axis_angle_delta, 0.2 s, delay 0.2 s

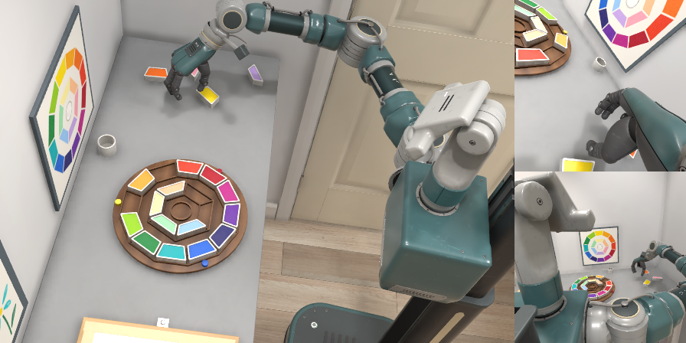R 603 -336 72, 0 3 -100, 79 61 1, 45, tips 15 17 124, 24 77 125, 6 77 125, -10 40 66, -22 39 59. Base. Camera 359 693 1181, 2 -60 -80, -98 -19 11

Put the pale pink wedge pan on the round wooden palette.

position: 1.4 -11.5 -0.9; rotation: -0.03 0.02 -1.00 38.0; gripper: 4.5; thumb: 0.0 0.1 0.0; index: 0.0 0.0 0.0; middle: 0.0 0.0 0.0; ring: 0.0 0.0 0.0; little: 0.0 0.0 0.0
base: 0.0 0.0 0.0
